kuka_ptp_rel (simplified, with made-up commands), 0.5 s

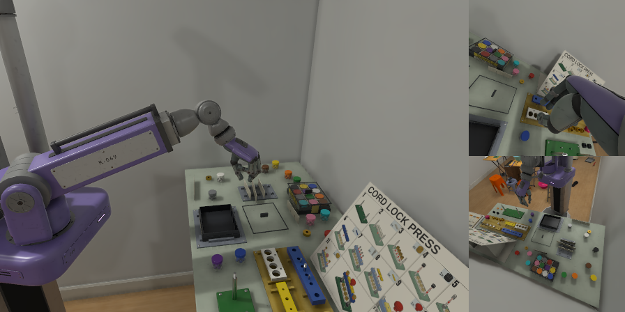R joints -27 107 6 -17 -74 27, 576 227 1072, 0 0 -100, 100 0 0, 14, tips 15 33 122, 24 62 123, 6 62 123, -9 31 78, -18 32 70. Torso joints 632. Base. Camera 642 -610 1539, -11 90 -43, 99 13 1

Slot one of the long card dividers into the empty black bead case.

PTP_REL {A1 -0.06, A2 0.09, A3 -0.9, A4 -0.05, A5 -0.05, A6 0.04}
SET_base({forward -51.9, left 35.9, turn_left -0.09})
